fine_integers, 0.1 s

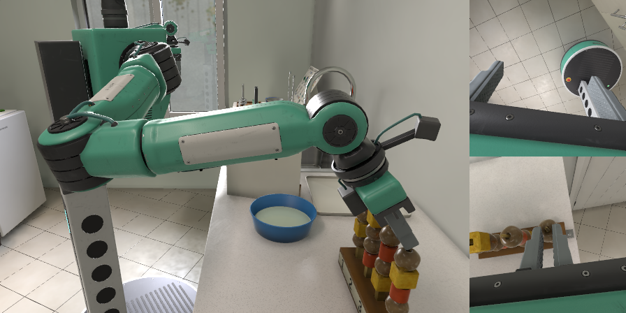R 198 -879 1129, 46 -33 -82, -58 -81 0, 13. L 443 512 1217, 0 0 -100, 0 -100 0, 110. Base. Camera -229 -1082 1409, 51 78 -36, 84 -55 -1
19766,-87911,112864,26979,-8629,8417,1271,44314,51244,121728,-31411,-6,42,11000,0,0,0

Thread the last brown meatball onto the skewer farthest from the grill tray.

16954,-84444,115603,27610,-8849,7164,5174,44170,51324,121748,-31423,-6,13,11000,8,3,3
